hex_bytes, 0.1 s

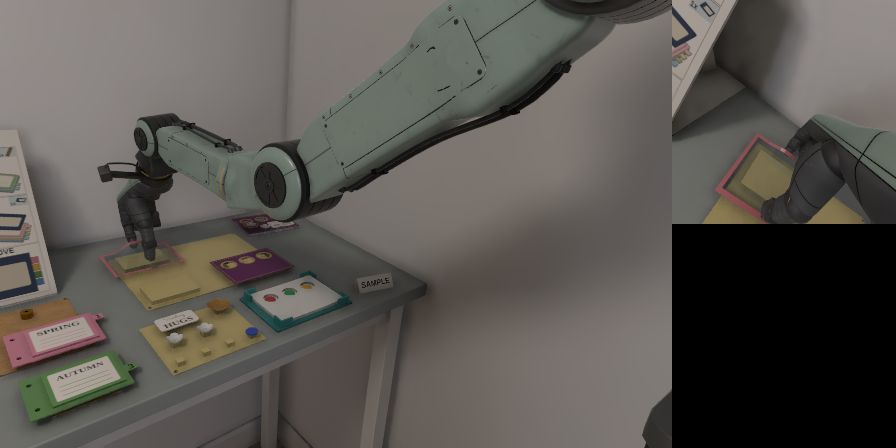R -366 428 881, 8 99 -10, -64 13 75, 51, tips 20 7 149, 20 103 151, 7 52 90, -13 49 80. Base. Camera 461, 3 37 93, 100 -8 0

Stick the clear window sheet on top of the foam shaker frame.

8008008008008008008CB800800800800800800800800800800800800800800800
